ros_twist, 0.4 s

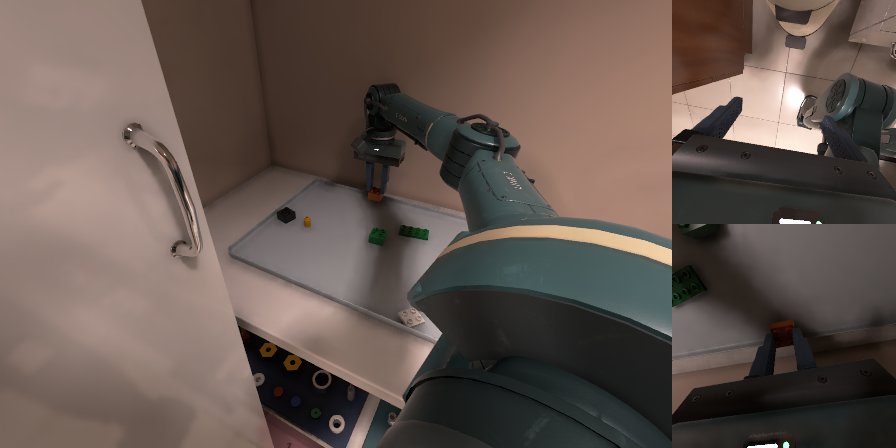R 450 -659 829, -1 0 -100, 97 24 -1, 25. L 133 283 528, 0 13 -99, 13 -98 -13, 110. Base. Head -50 36. Camera 86 -67 1208, 52 -62 -58, -77 -64 0

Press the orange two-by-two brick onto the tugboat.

right_twist: {linear: {x: -0.131, y: 0.048, z: 0.153}, angular: {x: -0.01, y: 0.00, z: -0.74}}
right_gripper: {position: 0.014}
left_twist: {linear: {x: 0.000, y: 0.000, z: 0.000}, angular: {x: 0.00, y: 0.00, z: 0.00}}
left_gripper: {position: 0.110}
cmd_vel: {linear: {x: 0.000, y: 0.000}, angular: {z: 0.000}}
head: {pan: 0.00, tilt: 0.00}
